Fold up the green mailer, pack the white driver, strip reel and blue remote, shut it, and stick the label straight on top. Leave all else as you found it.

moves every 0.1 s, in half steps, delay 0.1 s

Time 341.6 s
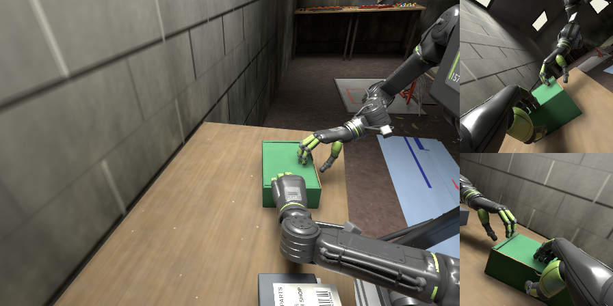C534 R556619407454585474412454508049t515515624i521578625m504580624r488582621l472581609e635603485 L533618375505579561492561421037t515479625i520428626m503427625r487427622l472425609e592590297

Rm500497502r499491500
Rr499490500
hold
R496522502t500505500i500495500m500494501l500494500 L505520504i500506499
R492494507500496487500m500495500r500487500 L505488502493498499500m501503500
R486462512504490486500r500489500l500494500 L508454498494492501500e512478464
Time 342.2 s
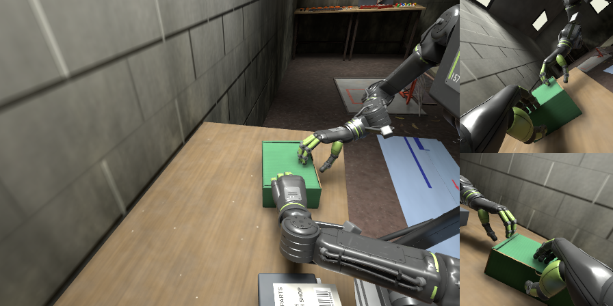C534 R556619407453584474412453508048t515516624i521578625m504579625r488581622l472580609e635603485 L533618375505579561492561421037t515479625i521428625m504427625r487427622l472425609e592590297

R476448522509478491500t500504500i500496500m500495500r500494500l500496500 L510434485499480503500i501501500m501500500e531474444
R471450530513466491500t500503500i500496500m500495500r500498500 L520440471505470504500i501496501m500498500e555478434
R464462538519458489500t500503500 L530454459509460509500i500495501
R457470542522452490500t500503500i500499500m500499500r500499500 L531462453510452510500m499498500
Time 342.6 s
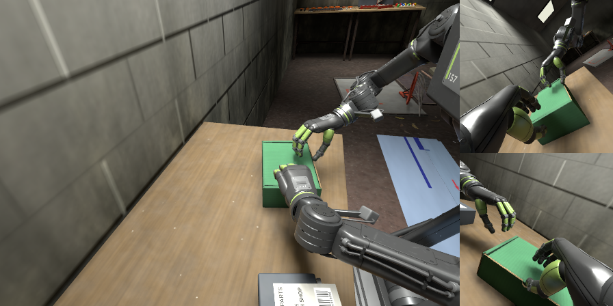C534 R551611412464590474408461491036t515521624i521571625m504572625r488571622l472573609e625592494 L535608371496580560502561420034t515479625i521432625m505429625r487427622l472425609e599586286

R453478544521452489500t501514497i500494499m500497499 L530468451512450509500
R452478546521452489500t500504500i500498500m500499500 L529470452512452509500i500499500
R451478545522452490500t501510498i500494499m500496499 L530472454510450510500
R451478545520452491500t499493502i500503501m500501501 L529472457510450510500
